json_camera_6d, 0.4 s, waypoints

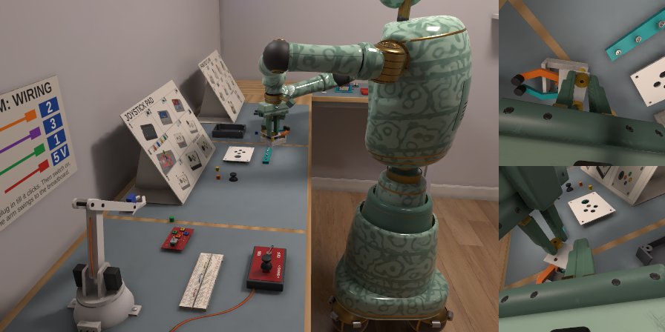R 60 -161 1530, -37 70 -61, -92 -17 36, 0. L 90 -131 1488, 0 90 43, -85 23 -48, 21. Base. Camera 1372, -1 -90 -43
{"right": {"position": [0.060, -0.161, 1.530], "rotation": [-0.150, -0.692, -0.706, -0.917, -0.170, 0.361], "gripper": 0.000}, "left": {"position": [0.090, -0.131, 1.488], "rotation": [0.527, 0.361, -0.770, -0.850, 0.227, -0.475], "gripper": 0.021}, "base": [0.000, 0.000, 0.000]}

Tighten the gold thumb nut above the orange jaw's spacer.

{"right": {"position": [0.061, -0.154, 1.534], "rotation": [-0.160, -0.679, -0.717, -0.917, -0.166, 0.363], "gripper": 0.000}, "left": {"position": [0.088, -0.130, 1.489], "rotation": [0.527, 0.362, -0.769, -0.850, 0.226, -0.476], "gripper": 0.036}, "base": [0.000, 0.000, 0.000]}
